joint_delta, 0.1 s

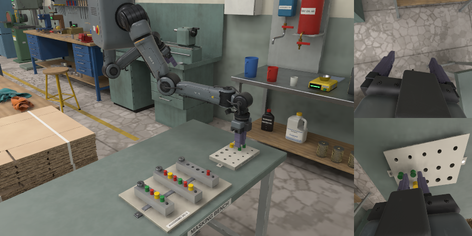R joints 17 17 45 65 15 -89 9, 381 -642 874, 0 0 -100, -95 -32 0, 25. L joints -9 -5 4 135 -45 -92 38, 430 202 1084, 57 0 -82, 0 -100 0, 94. Torso joints 577. Base. Camera -405 -1616 1526, 40 83 -39, 90 -44 -2

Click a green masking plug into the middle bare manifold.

R506500506470496527499500 B500500500
